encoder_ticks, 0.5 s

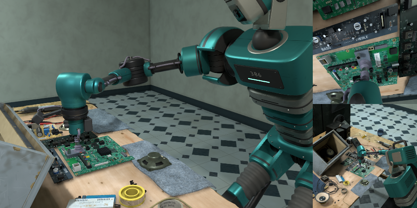R joints 110 45 -77 94 79 -92 48, 563 -236 716, 0 0 -100, 0 -100 0, 0. Torso joints 249. Camera 730 459 1040, -50 -82 -27, -85 52 -1
3299,2556,1168,3117,2944,1002,2595,0,249

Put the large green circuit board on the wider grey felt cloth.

3351,2615,1184,3167,2998,954,2583,0,249
